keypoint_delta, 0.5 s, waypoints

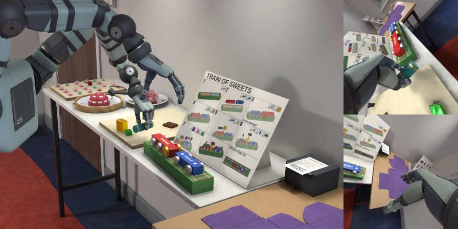R -24 356 1164, 0 100 0, 99 0 -13, 81, tips 13 -10 103, 18 89 104, 3 90 105, -11 90 102. L -101 610 1631, -1 100 0, -69 0 72, 13, tips 13 -21 104, 13 -56 105, 5 -37 55, -8 -34 50. Base. Camera 685, 0 33 95, 100 -1 0

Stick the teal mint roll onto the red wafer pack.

R500500500 L517476467507499484497499515t501488497i502512497m500499497r500499498 B500500500
